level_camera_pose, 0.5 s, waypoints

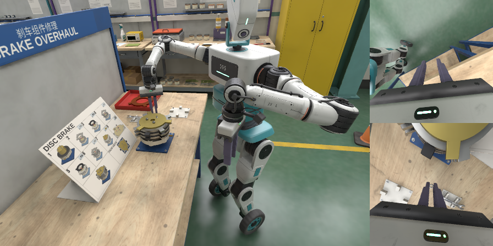R -217 622 1102, 0 100 -1, -99 0 -17, 12. L 132 519 569, 0 100 0, -52 0 -85, 36. Base. Camera 707, -3 54 84, 100 6 0
R446655526500600499401500483012 L533630392500600500448500415036 B500500500

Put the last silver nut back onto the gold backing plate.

R449631515500600501463501407000
